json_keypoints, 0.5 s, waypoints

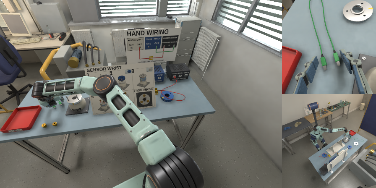R 732 411 40, 57 17 -81, 27 -96 -1, 66. Base. Camera -5 102 666, 65 -28 -70, -40 -92 0
{"arm": {"points": [664.3, 391.1, 136.5, 720.5, 452.4, 40.0, 743.9, 370.1, 39.2]}, "base": [0.0, 0.0, 0.000]}

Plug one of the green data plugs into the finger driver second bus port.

{"arm": {"points": [668.9, 393.7, 120.1, 725.7, 455.0, 23.9, 748.7, 372.6, 23.1]}, "base": [-0.1, -0.1, 0.000]}
